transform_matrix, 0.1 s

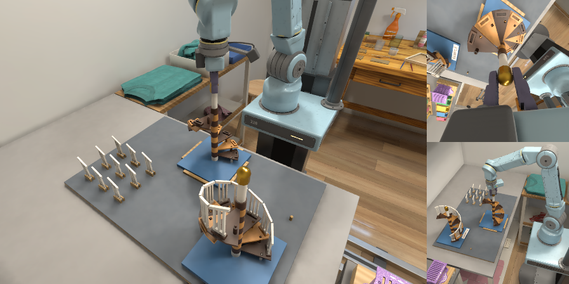R 481 -35 285, -1 0 -100, -76 -65 1, 22. Base. Camera 939 286 566, -63 -45 -64, -57 82 -1
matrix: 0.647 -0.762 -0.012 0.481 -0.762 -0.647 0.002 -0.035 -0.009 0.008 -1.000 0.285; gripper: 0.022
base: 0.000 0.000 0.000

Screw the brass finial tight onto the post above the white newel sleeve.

matrix: 0.242 -0.970 -0.019 0.483 -0.970 -0.242 0.008 -0.040 -0.012 0.016 -1.000 0.285; gripper: 0.000
